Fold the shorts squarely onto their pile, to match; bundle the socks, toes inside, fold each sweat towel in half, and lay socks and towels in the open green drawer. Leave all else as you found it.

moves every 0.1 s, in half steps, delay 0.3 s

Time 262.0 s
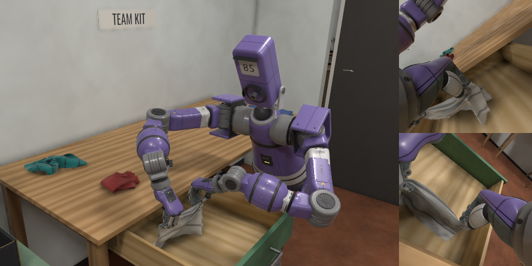C521 R480678507475595519577531444000t513540625i522549625m505550626r487547622e463613580 L506678542475595518577531444000t516462625i521450625m504451626r487452621e603651492

hold
hold
R495492503 L495492503501500498500
R489484507498498500500 L489484507505502495500
R484476512498498499500 L484474510508506492500
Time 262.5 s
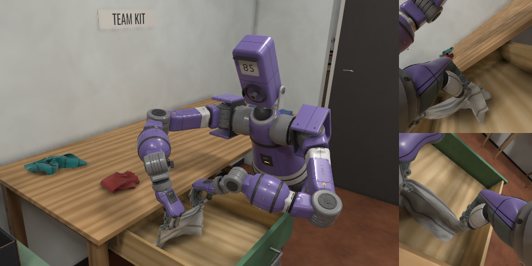C521 R480678507475595519577531444000t513540625i522549625m505550626r487547622e463613581 L506678542475595518577531444000t516462625i521450625m504451626r487452621e603651492

R481472515497500497500 L480470513510508490500
R478468513497500497500 L476470514509508488500
R479468515497500497500 L476470514511508487500
R482472512 L480472511514510489500
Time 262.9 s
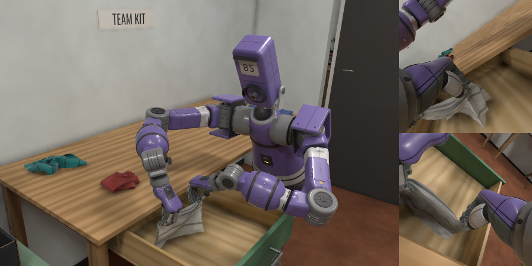C521 R476673509477596517577529443000t513540625i522549625m505550626r487547622e461612584 L502673544482595525576529442000t516462625i521450625m504451626r487452621e597648491

R484476512497500497500 L484476510516512488500
R486480509 L485480508514512489500
R486484509499500496500 L485482508514510489500
R491488506 L489488505510508491500
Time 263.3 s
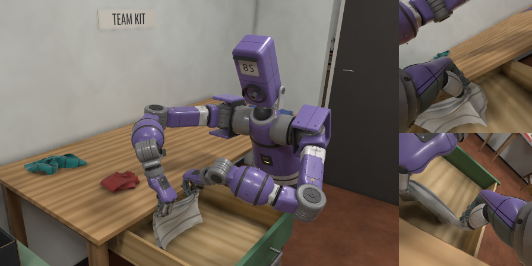C521 R473668511478596515578526443000t513540625i522549625m505550626r487547622e460610588 L499668547492594533575528440000t516462625i521451625m504451626r487452621e588646493

R493492504500500498500 L493494504509506494500
hold
hold
L500500500500500500500
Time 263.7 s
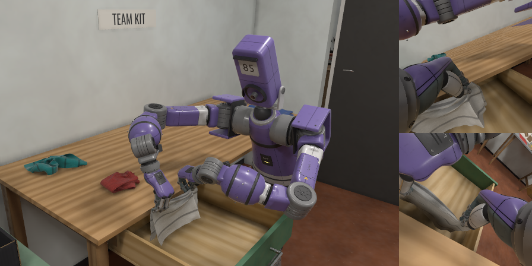C521 R471665513480597514578524443000t513540625i522549625m505550626r487547622e459610590 L497665548500591542572528437000t515462625i521451625m504451626r487453621e582646495

hold
hold
hold
hold
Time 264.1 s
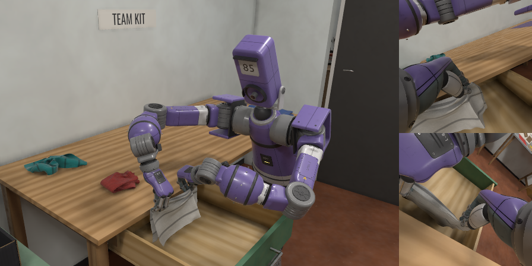C521 R471665513480597514578524443000t513540625i522549625m505550626r487547622e459610590 L497665548501591542572528437000t515462625i521451625m504451626r487453621e582646495

hold
hold
hold
R500506500 L502508500502500500500
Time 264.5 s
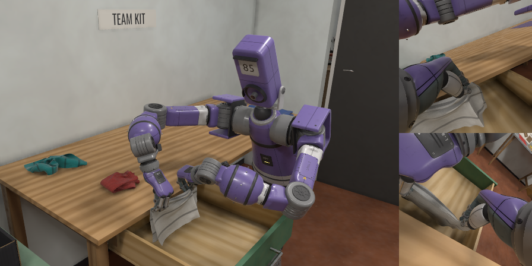C521 R471665513480597514578524443000t513540625i522549625m505550626r487547622e459610590 L497665548500591542572528437000t515462625i521451625m504451626r487453621e582646495

R501514498500498502500 L502518500
R503526497503500505500e504502489 L504528499504498501500
R505532495503500505500e505500487 L507532496507498503500
R514530489503500505500 L514532491
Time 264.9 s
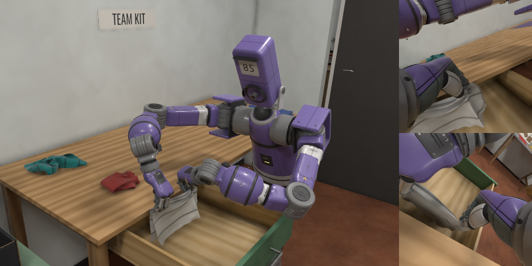C521 R471667513479597515578525443000t513540625i522549625m505550626r487547622e459610590 L497667548500591542572529437000t515462625i521451625m504451626r487453621e582647495

R521526483 L521528485504500501500
R524522480501500504500 L527522482503498503500
R526518480 L528518481503498503500e537510493
R527516482500500502500 L527518482e533506492
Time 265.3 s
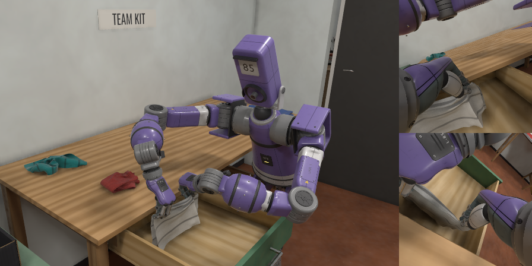C521 R474673510476596517577529444000t513540625i522549625m505550626r487547622e460611586 L500673546499589546572532439000t515462625i521451625m504451626r487453621e587651496

R526518480 L527520484
R524520480 L527520482
R526518480 L527520482500500498500
R525518482500500498500 L527520482
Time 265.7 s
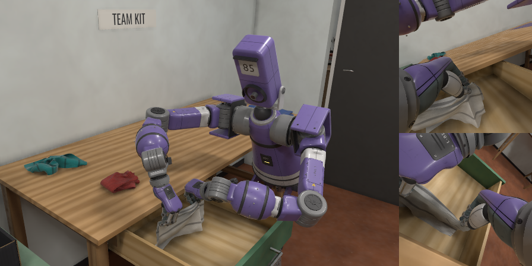C521 R480677506475595517577530444000t513540625i522549625m505550626r487547622e463613582 L506677542497589546572534440000t515462625i521451625m504451626r487453621e594654494

R525518482 L527518482
R521514483 L523514484500502498500
R515510486 L516510490
L507506496
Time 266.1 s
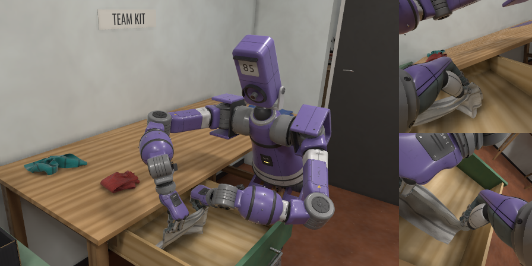C521 R484680503476595518577530444000t513540625i522549625m505550626r487547622e465615577 L510680538498589546573533440000t515462625i521451625m504451626r487453621e600655494

R501502498
hold
hold
hold
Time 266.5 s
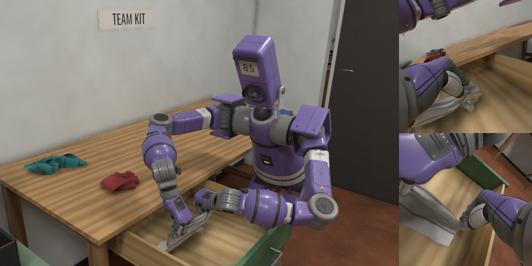C521 R487682501476596517577530444000t513540625i522549625m505550626r487547622e466616575 L512682537498589546572533439000t515462625i521451625m504451626r487453621e601655494

hold
R498486500497498497500 L500488500498500499500
R498472500495498495500e494486510 L500474500495500495500
R500456500494500491500e491480516 L502458500492500494500
R504448499493500489500e491482516 L506448499491500490500
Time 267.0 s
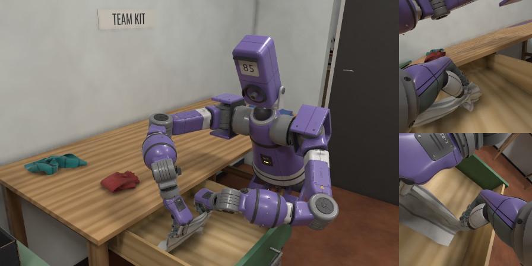C521 R487681501477596517578529444000t513540625i522549625m505550626r487547622e466616576 L512681537499589545572532439000t515462625i521451625m504451626r487453621e601655494

R507446496491500486500e490488519 L509446494489500488500
R511450493488500484500 L512450491487502487500
R520466487488500484500 L521468485486500485500
R528482479488500484500 L530482479486498485500
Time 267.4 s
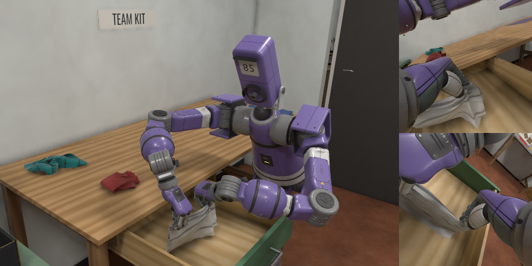C521 R488671501484598511579519442000t513540625i522549625m505550626r487547622e464612579 L514671536505592539574523437000t516462625i521451625m504451626r487453621e599647490

R539492473490498484500 L539492473488498484500e522468487
R542494468491498486500 L542494470491498486500e526470488
R544496467491500490500 L544496467491498488500
R546498467492500492500 L544498467491498490500
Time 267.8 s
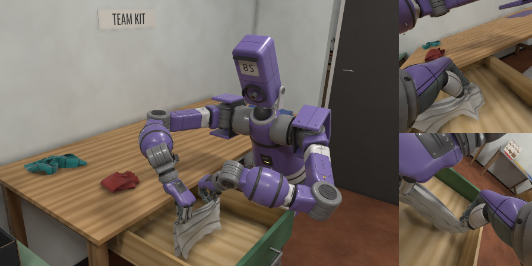C521 R495666495497600502581504442000t513540625i522549625m505550626r487547622e464614579 L521666530516594529576507436000t516462624i521450625m504451626r487453621e600640487

R546498467494500491500 L546498467491498490500
R546500467494500491500e518506473 L546498467493498489500
R546500467494500491500e520504471 L546498467494500491500
R546498467494500491500 L546498467494500491500
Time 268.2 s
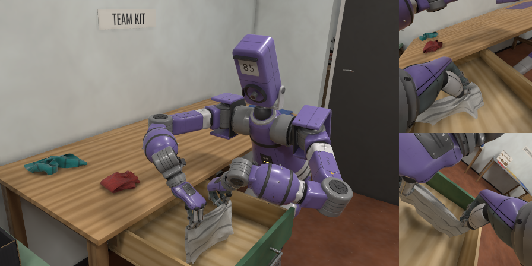C521 R504666489502600498581497442000t513539625i522549625m505550626r487547622e467617574 L530666524522594525577499437000t516462624i521450625m504451626r487453621e607636486

R546498467494500491500 L546498467492500492500
R544500467494500493500 L544500467494498493500
R537502473495500495500 L537500473495498495500
R526500480 L527500482497500495500
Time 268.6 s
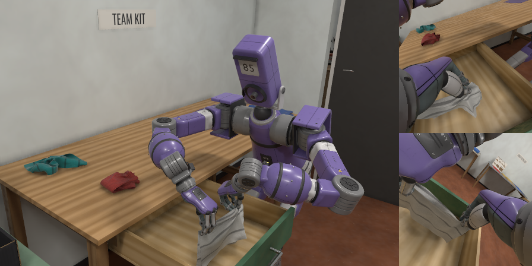C521 R514665482509599494581489442000t513539625i522548625m505550626r487547622e472618568 L539666517528594520577491437000t516462624i521450625m504451626r487453621e615633485

R514500489498500499500 L514500491
hold
hold
hold
